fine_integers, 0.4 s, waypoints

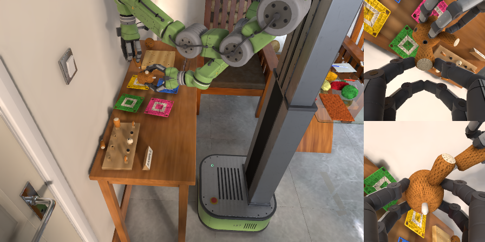R 503 -63 976, 94 -27 -22, 4 -53 84, 38, tips 20 -26 144, 18 28 146, -18 26 146, -18 -26 146. L 567 -56 1074, 0 10 -99, -52 85 9, 22, tips 18 19 146, 18 -19 146, -18 -5 142, -18 5 142. Base. Camera 320 893 1643, 2 -72 -70, -100 -5 2
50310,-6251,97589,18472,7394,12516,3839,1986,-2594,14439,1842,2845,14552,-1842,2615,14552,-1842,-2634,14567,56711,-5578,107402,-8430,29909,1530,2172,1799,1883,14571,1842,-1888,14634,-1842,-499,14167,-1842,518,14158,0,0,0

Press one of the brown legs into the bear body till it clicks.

50320,-6021,97613,18459,7393,12520,2340,1814,1655,11969,1842,-3059,10254,-1842,-3073,10248,-1842,3064,10264,56654,-5364,107360,-8428,29910,1530,670,1804,-349,13578,1742,1512,12934,-1842,1237,13195,-1842,-1259,13115,-3,12,1
